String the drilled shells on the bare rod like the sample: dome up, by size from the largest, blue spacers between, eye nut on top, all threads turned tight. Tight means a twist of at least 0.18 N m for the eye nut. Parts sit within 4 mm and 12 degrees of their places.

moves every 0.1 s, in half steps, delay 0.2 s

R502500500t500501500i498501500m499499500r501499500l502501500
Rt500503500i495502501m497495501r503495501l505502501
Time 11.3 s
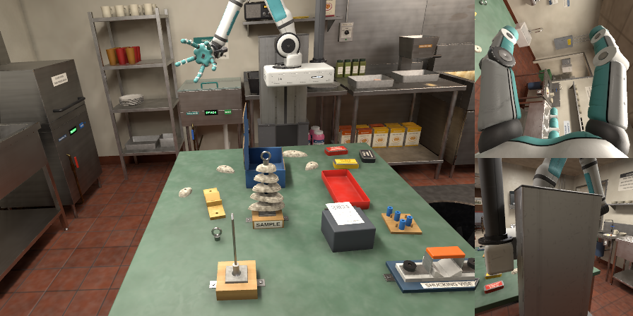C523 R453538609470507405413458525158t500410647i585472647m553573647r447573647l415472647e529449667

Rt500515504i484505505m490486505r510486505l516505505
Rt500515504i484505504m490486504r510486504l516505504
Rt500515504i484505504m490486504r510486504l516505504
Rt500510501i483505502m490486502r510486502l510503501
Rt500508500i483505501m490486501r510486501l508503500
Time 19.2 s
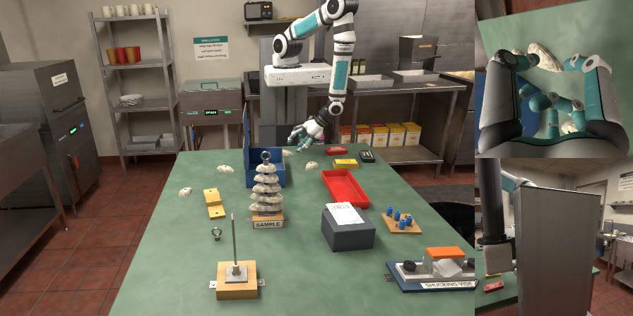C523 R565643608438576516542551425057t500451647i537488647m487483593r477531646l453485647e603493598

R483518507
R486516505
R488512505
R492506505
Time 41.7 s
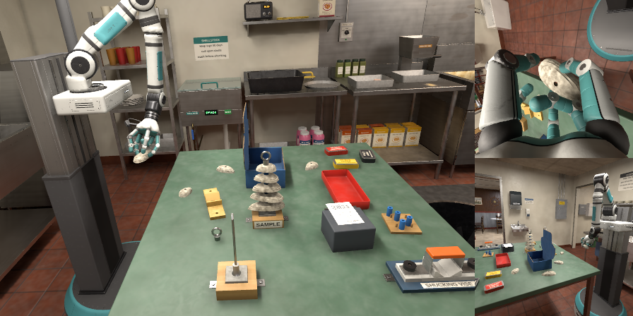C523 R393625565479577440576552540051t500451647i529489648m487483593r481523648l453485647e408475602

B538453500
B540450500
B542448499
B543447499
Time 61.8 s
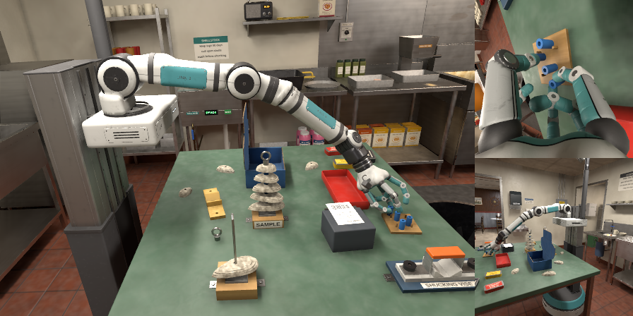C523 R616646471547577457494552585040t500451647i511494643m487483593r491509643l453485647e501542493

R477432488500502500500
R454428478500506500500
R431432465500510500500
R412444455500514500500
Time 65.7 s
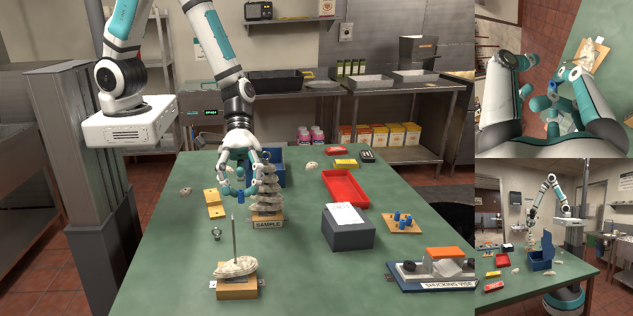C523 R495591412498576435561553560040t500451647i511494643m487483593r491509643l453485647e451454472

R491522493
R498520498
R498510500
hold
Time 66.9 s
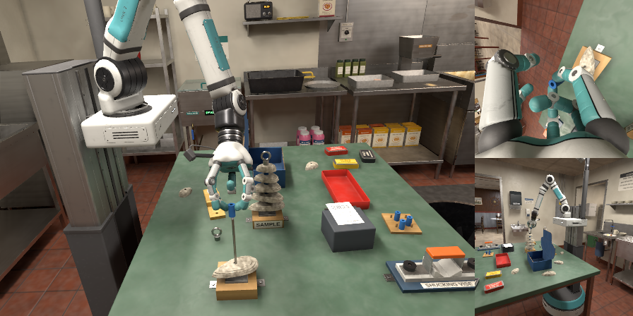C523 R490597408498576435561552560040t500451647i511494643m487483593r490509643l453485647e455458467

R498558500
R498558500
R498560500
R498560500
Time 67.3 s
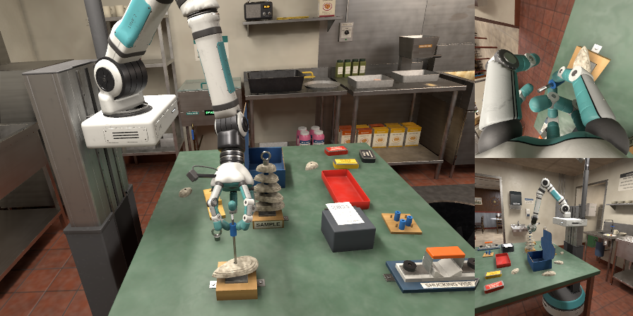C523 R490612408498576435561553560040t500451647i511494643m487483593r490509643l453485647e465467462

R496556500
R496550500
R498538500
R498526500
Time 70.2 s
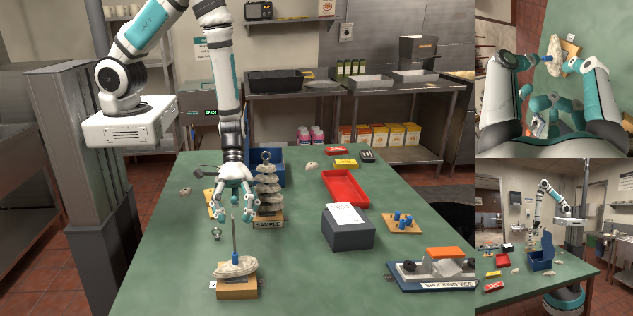C523 R491619427498576435561552560054t500451647i533490646m487483593r480527646l453485647e474471473

hold
B498502499
B495504497
B492507495
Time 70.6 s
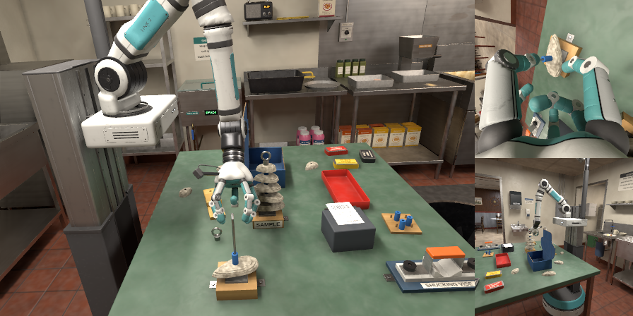C523 R491619427498576435561552560054t500451647i533490646m487483593r480527646l453485647e474471473

B489510492
B486514490
B483517488
R498498502 B480519486
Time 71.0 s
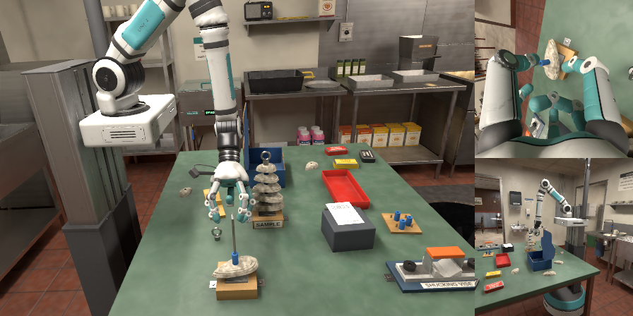C523 R488619428497576435561552559054t500451647i533490646m487483593r480527646l453485647e471471474

B477521485
B474524483
B472527481
B470530479
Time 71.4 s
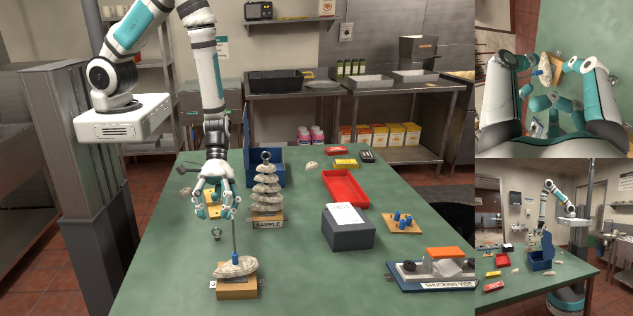C523 R476619434494576436564552556054t500451647i533490646m487483593r480527646l453485647e462471480

B467532477
B465533476
B463535475
B462537473
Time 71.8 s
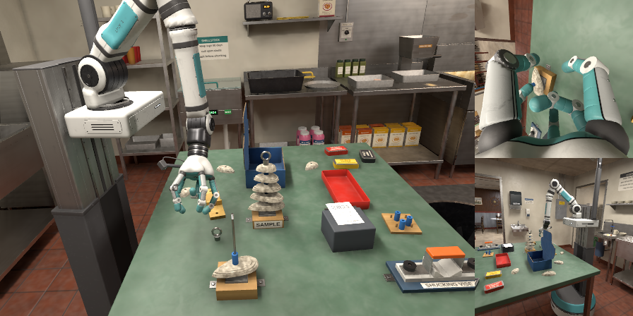C523 R462619441491576436567552553054t500451647i533490646m487483593r480527646l453485647e448471490

B460539472
B459540472
B458541471
B457542470
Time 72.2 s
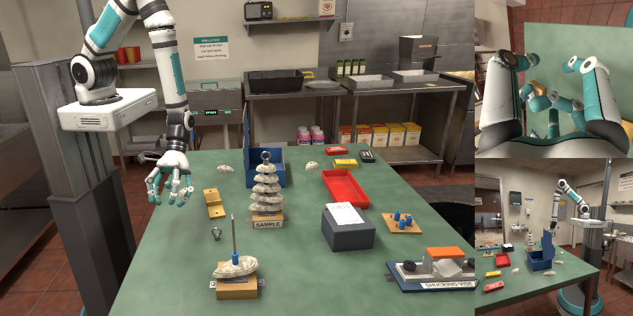C523 R442619453485576437571552547054t500451647i533490646m487483593r480527646l453485647e432471503

B456543469
B456543469
B455543469
B455543469
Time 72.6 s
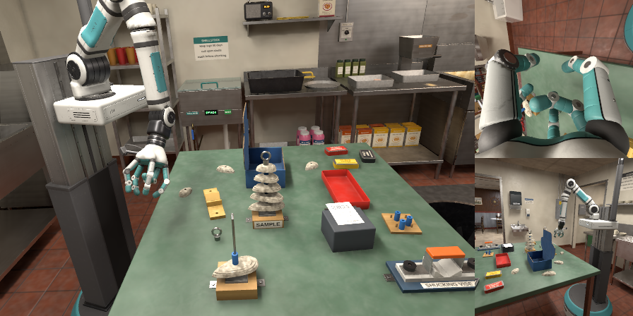C523 R418619471479576439576552539054t500451647i533490646m487483593r480527646l453485647e415471519

B456543469
B457543470
B457542470
B457541471
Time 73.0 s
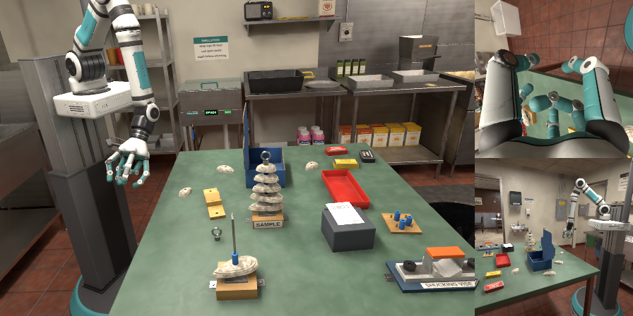C523 R397619490473576441579552532054t500451647i533490646m487483593r480527646l453485647e399471538

B459540472
B460539472
B462537473
B463536475
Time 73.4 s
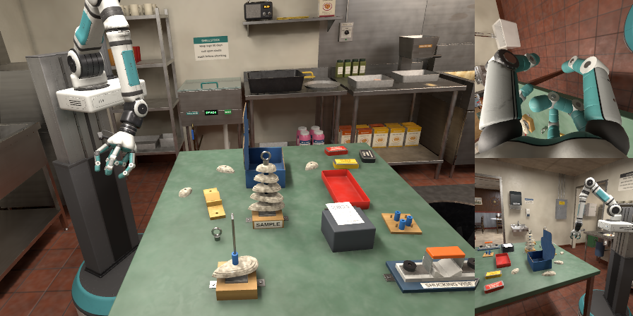C523 R379619509468576444582552525054t500451647i533490646m487483593r480527646l453485647e386471557

B465534476
B467531477
B470529479
B472527481
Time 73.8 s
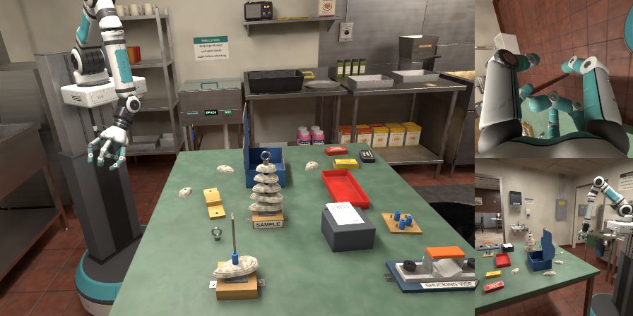C523 R366619528464576446583552518054t500451647i533490646m487483593r480527646l453485647e376471575

B474525482
B477522484
B480519486
B483516488
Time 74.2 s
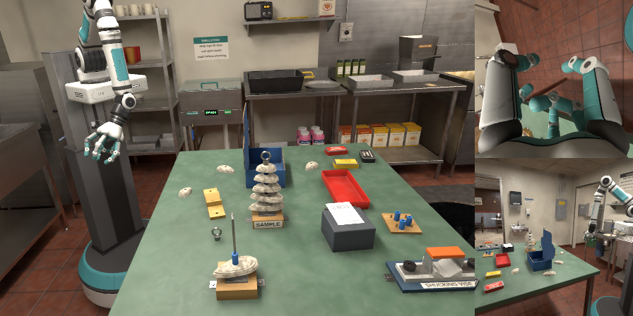C523 R356619543460576449584552513054t500451647i533490646m487483593r480527646l453485647e369471589

B486513490
B489510493
B492507495
B495505497
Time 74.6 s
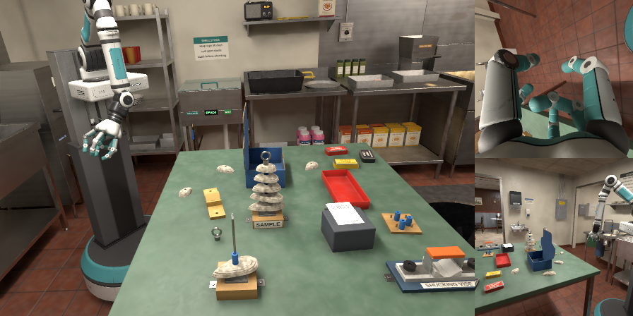C523 R350619552458576450585552510054t500451647i533490646m487483593r480527646l453485647e365471597

hold
hold
hold
hold
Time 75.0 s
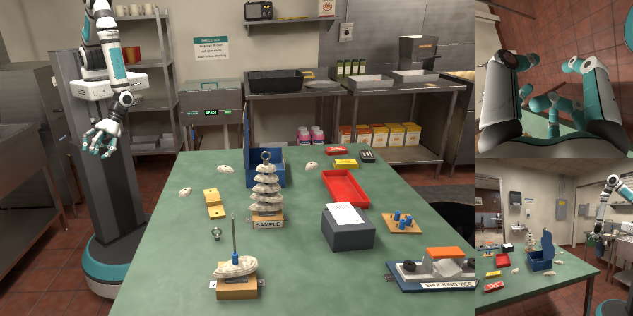C523 R349619555458576451585552509054t500451647i533490646m487483593r480527646l453485647e364471600

hold
hold
B500502499
B500506496
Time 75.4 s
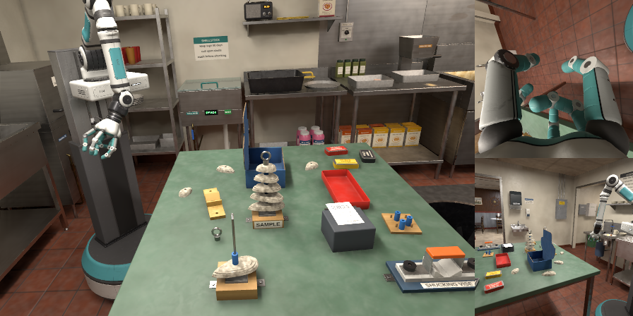C523 R349619555458576451585552509054t500451647i533490646m487483593r480527646l453485647e364471600

B499511491
B499517487
B498523483
B498528479
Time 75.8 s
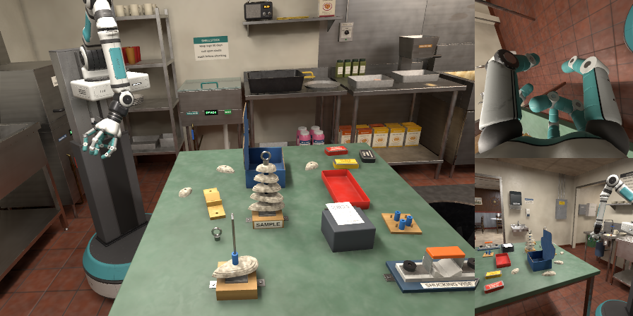C523 R349619555458576451585552508054t500451647i533490646m487483593r480527646l453485647e365471602

B498533475
B498538472
B498542468
B498546465
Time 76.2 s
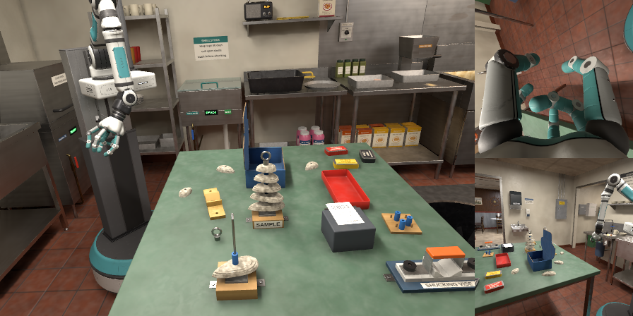C523 R349619564454576454585552502054t500451647i533490646m487483593r480527646l453485647e368471608

B498550462
B498553460
B498556457
B498559455
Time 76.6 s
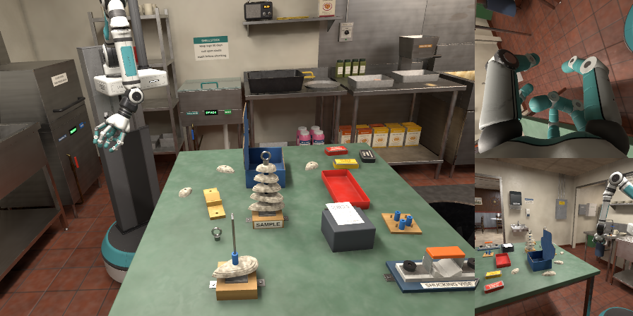C523 R351619574450576459585552495054t500451647i533490646m487483593r480527646l453485647e375471618

B497562454
B497563453
B498564452
B498564451
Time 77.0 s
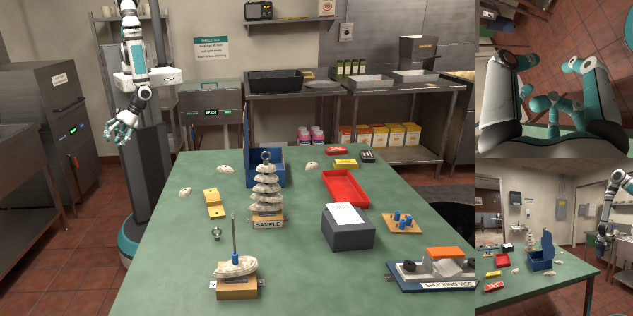C523 R357619592445576467583552482054t500451647i533490646m487483593r480527646l453485647e386471630

B498564451
B498564451
B498563452
B498562453
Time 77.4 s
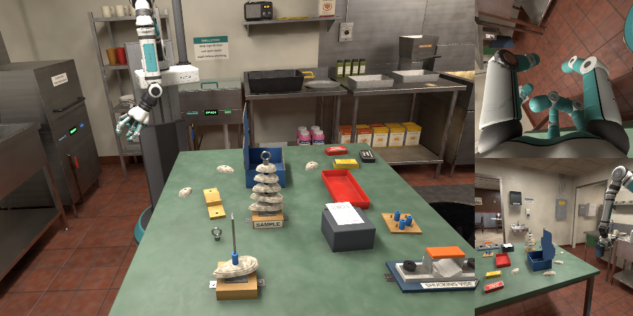C523 R364619608440576475579552469054t500451647i533490646m487483593r480527646l453485647e399471642

B498560455
B497558457
B497555459
B498551461
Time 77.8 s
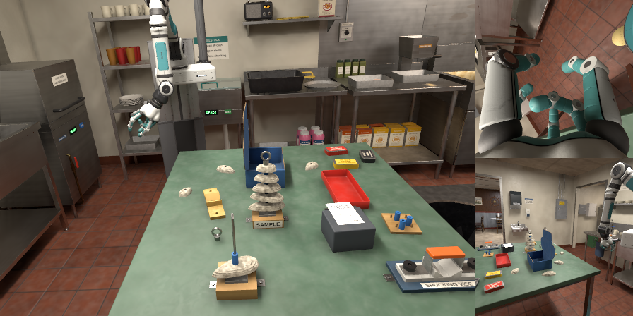C523 R374619622437576484574552458054t500451647i533490646m487483593r480527646l453485647e413471651

B498547463
B498544466
B498540470
B498535474
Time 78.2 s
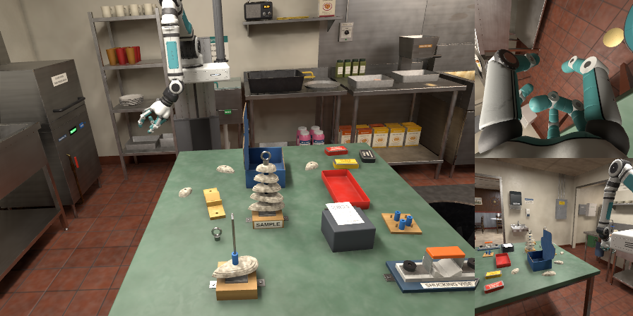C523 R383619632436576491569552450054t500451647i533490646m487483593r480527646l453485647e426471657

B498530478
B498525481
B499519485
B499514489
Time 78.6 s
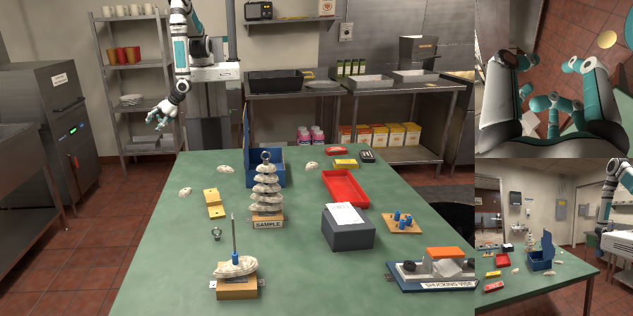C523 R392619640435576498564553444054t500451647i533490646m487483593r480527646l453485647e435471660

B499508494
hold
hold
hold
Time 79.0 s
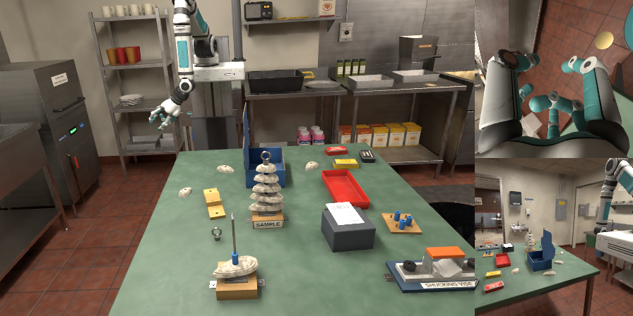C523 R395619643435576500562553441054t500451647i533490646m487483593r480527646l453485647e439471661

hold
hold
R502496502
R514480503
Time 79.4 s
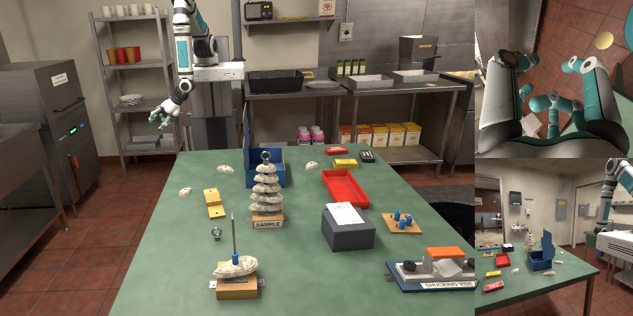C523 R394619643435576500562552441054t500451647i533490646m487483593r480527646l453485647e439471661

R530458502
R542432499
R552412496
R554398494
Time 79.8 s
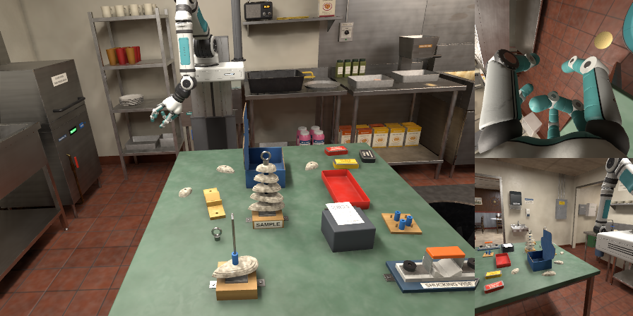C523 R398614642435576500562552441054t500451647i533490646m487483593r480527646l453485647e442467664

R556396492
R565402487
R579416482
R595436479
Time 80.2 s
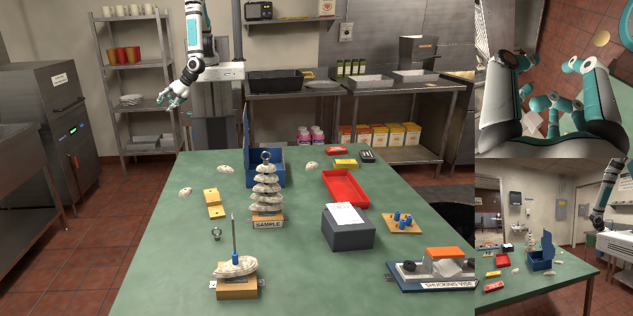C523 R410593641435576499562552441054t500451647i533490646m487483593r480527646l453485647e452453684

R606456476
R612476473502498500500
R616492473
R616498473
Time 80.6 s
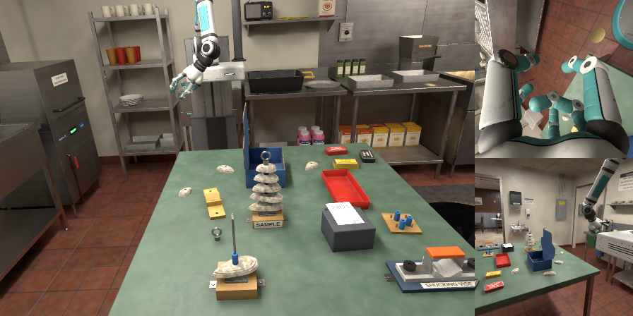C523 R431578636435576499562552441054t500451647i533490646m487483593r480527646l453485647e459449695

R616500473
R616500473
R616500473
R616500473498498498500
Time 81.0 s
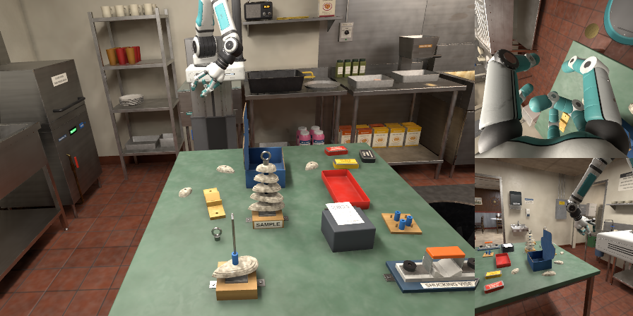C523 R457577629435576499562553442054t500451647i533490646m487483593r480527646l453485647e469452690

R616502475
R614502475
R614502473
R614512475
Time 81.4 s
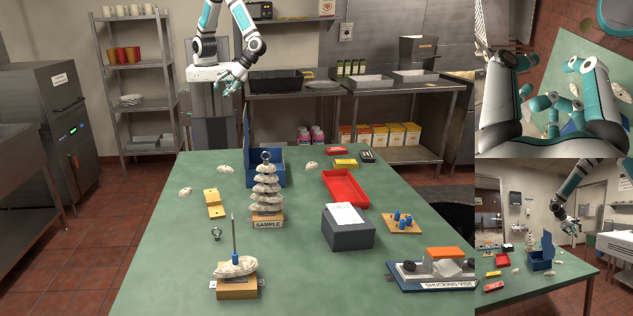C523 R480577624435576498563552443054t500451647i533490646m487483593r480527646l453485647e481458684

R609528477
R597552478
R583574481500498498500
R563594485
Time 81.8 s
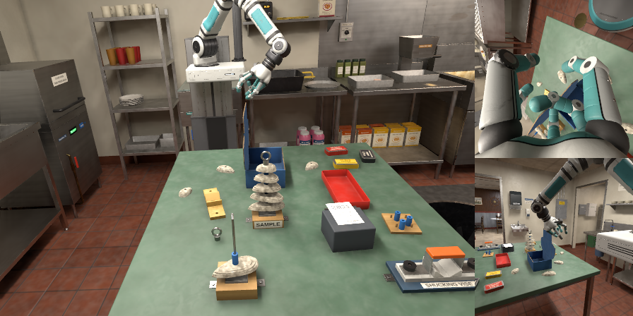C523 R506579617435576498563552442054t500451647i533490646m487483593r480527646l453485647e495470677

R547606490
R536614493
R530616494
R524616494
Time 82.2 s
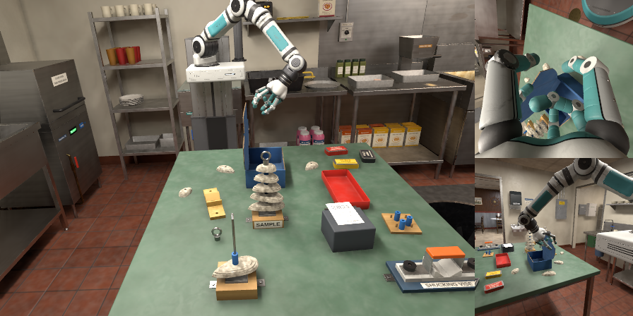C523 R525600613435576498563553443054t500451647i533490646m487483593r480527646l453485647e508488669

R520614494
R504604496
R488586497
R480558498
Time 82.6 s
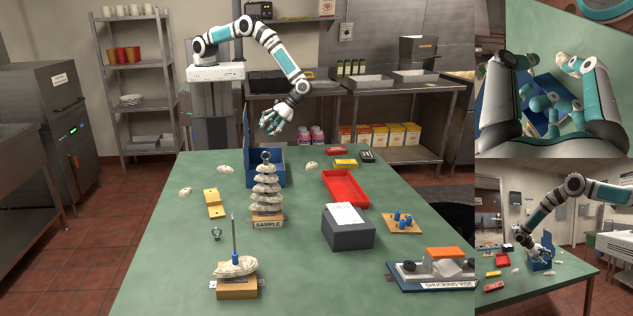C523 R531626611435576498563553443054t500451647i533490646m487483593r480527646l453485647e516510664

R478534500500498498500
R486512501
R494502502
hold
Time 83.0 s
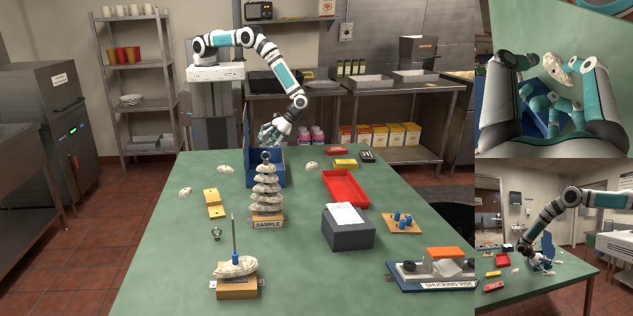C523 R528641610435576498564552443054t500451647i533490646m487483593r480527646l453485647e516521662

hold
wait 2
R496496502
hold
R496496502
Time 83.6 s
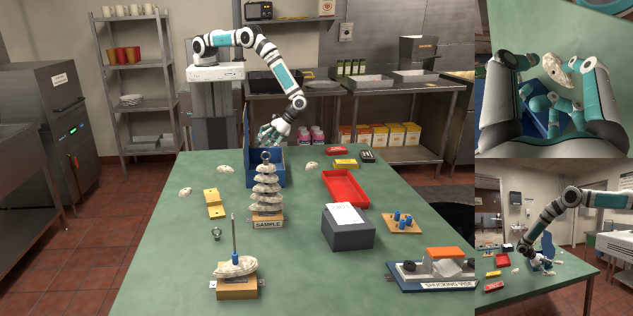C523 R528641610436577498564552444054t500451647i533490646m487483593r480527646l453485647e516520662

hold
hold
hold
R484512495
R469526490500502500500
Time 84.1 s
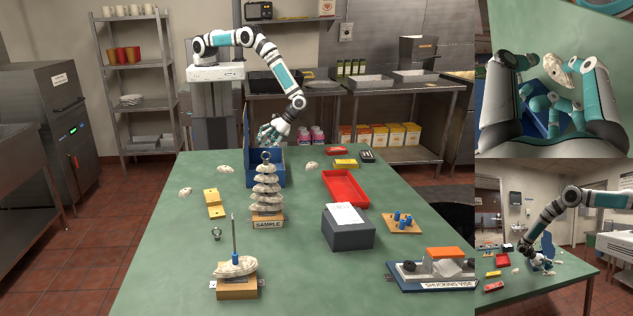C523 R527641610436577498564552444054t500451647i533490646m487483593r480527646l453485647e516520662

R465532493
R472528496
R476524498
R482520499
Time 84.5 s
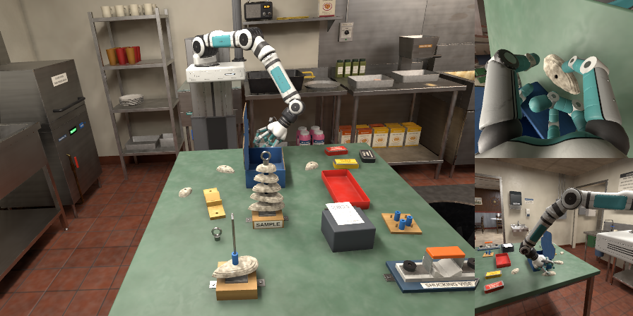C523 R523646609436577499563552443054t500451647i533490646m487483593r480527646l453485647e514523660

R488510503
R496500502
hold
hold
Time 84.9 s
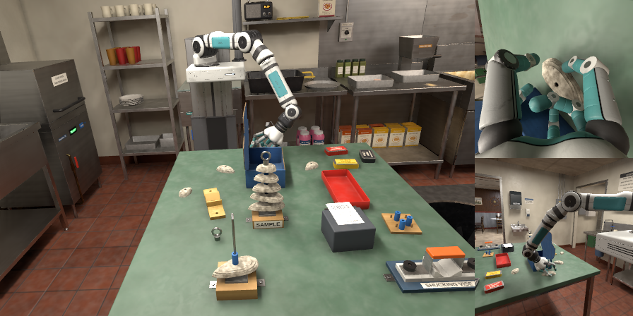C523 R519651608436576499563552443054t500451647i533490646m487483593r480527646l453485647e513525658

R498498502i494502501r504495501
hold
Ri492502500r505493499
Ri490503498r507491497
Ri489504497r507491496
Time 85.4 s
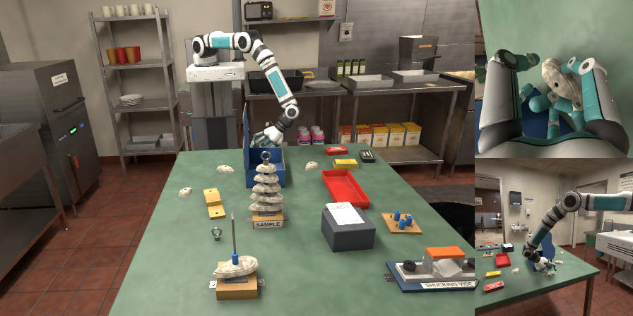C523 R519651608436577498564552443053t500451647i531490647m487483593r481526647l453485647e513525658

hold
Rr507493497
Ri491506497
hold
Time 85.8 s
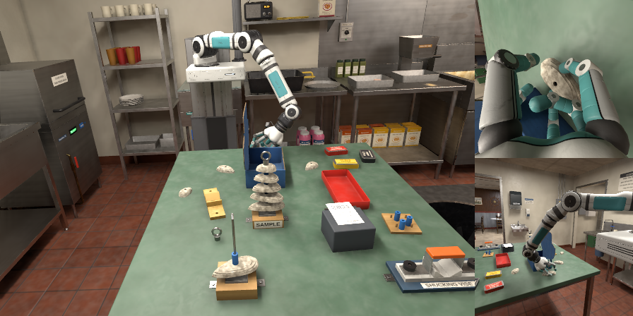C523 R519651608436577498564552443051t500451647i528489648m487483593r482523647l453485647e513525658

hold
R497472514498514498500
R498448526496528496500
R497436536494542494500
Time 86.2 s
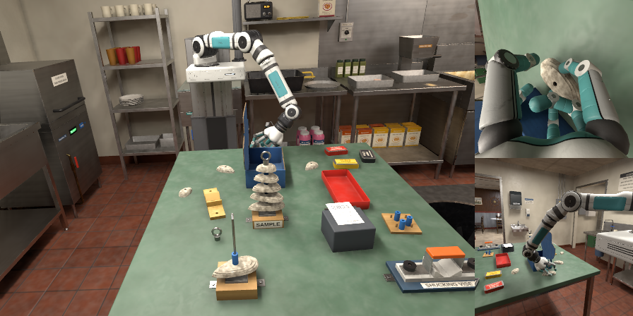C523 R519651608436577498564552443051t500451647i527489648m487483593r482523648l453485647e513525658

R495434544494554494500
R496428546496562494500
R494426547496566494500
R491424543498568496500
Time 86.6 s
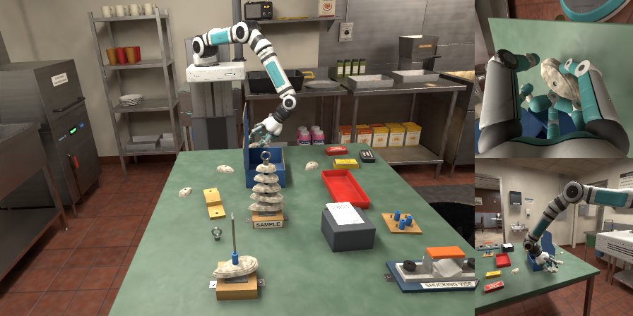C523 R519638616440579514545547424051t500451647i528489649m487483593r482523648l453485647e511513659

R489422539500570498500
R484418531502570498500
R480416524504568498500
R469412514504568496500
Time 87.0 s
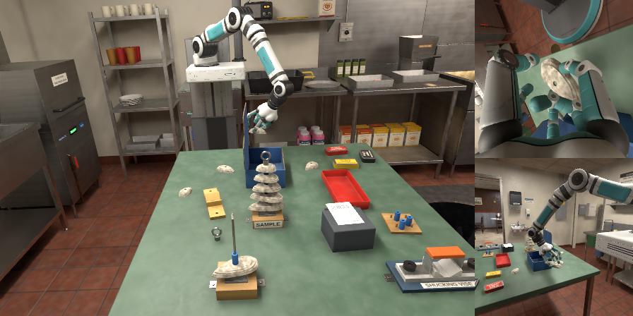C523 R518622626456581538503544410051t500451647i528489649m487483593r482523648l453485647e503497658

R456410503504568496500
R439410493506566494500
R425414486505564492500
R408420481503560492500
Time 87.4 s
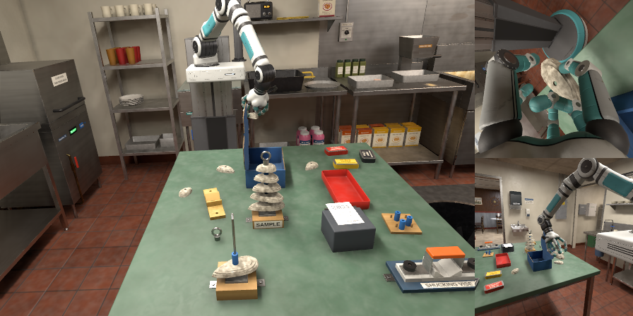C523 R513603629484582556460546421051t500451647i528489649m487483593r482523648l453485647e488481659

R396428480501558490500
R386442483497556490500
R381456487495552490500
R377474496495552492500
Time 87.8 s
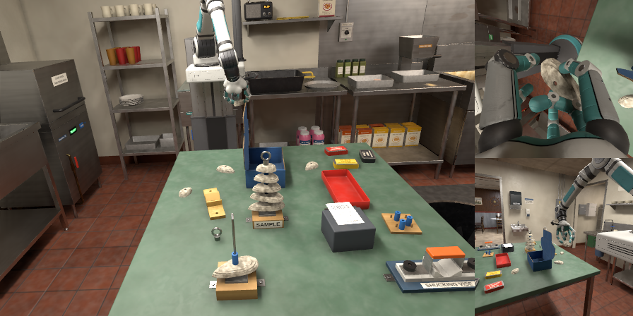C523 R495586625517580557431551448051t500451647i528490649m487483593r482523648l453485647e467468664

R374490504496554494500
R375510512496556496500
R377526520498558496500
R382538525500560498500
